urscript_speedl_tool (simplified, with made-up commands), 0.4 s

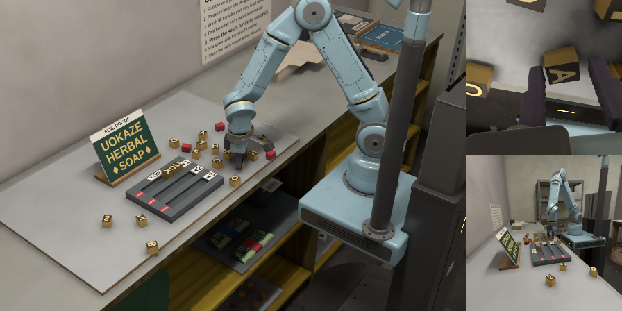R 16 1025 1420, 0 100 1, 17 -1 99, 38. Camera 1064, 0 57 82, 100 0 0

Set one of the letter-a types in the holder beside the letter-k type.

speedl(in_tool([0.000, 0.001, 0.002, 0.00, 0.00, 0.00]), a=5)
rq_move(255)
